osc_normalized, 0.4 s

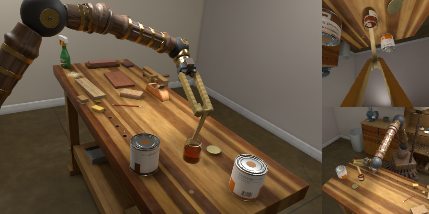R 725 597 251, 58 -64 -50, 74 67 0, 16. Camera 875 -295 690, -30 84 -44, 93 37 8

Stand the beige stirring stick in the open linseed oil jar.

[-0.051, 0.054, -0.401, 0.000, 0.000, 0.000, 0.84]
